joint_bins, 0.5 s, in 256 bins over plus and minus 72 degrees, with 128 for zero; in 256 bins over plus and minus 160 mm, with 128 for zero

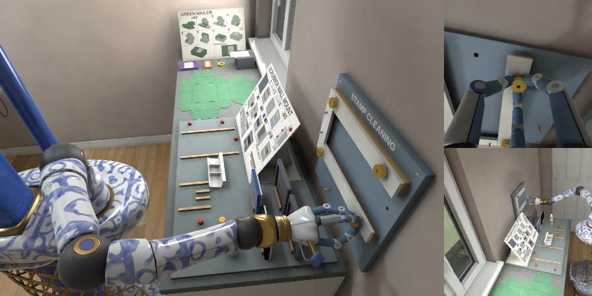R joints 69 83 72 93 -31 -28 150, 766 -213 225, 100 1 0, 0 34 -94, 20, tips 0 -17 146, 17 9 146, -16 8 146. Torso joints 591. Base. Camera 460 -555 801, 3 74 -67, 100 -8 -4

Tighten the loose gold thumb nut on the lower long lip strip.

118 108 103 128 118 114 86 54 128 117 130 139 135 131 116 134 131 128 128 128 128
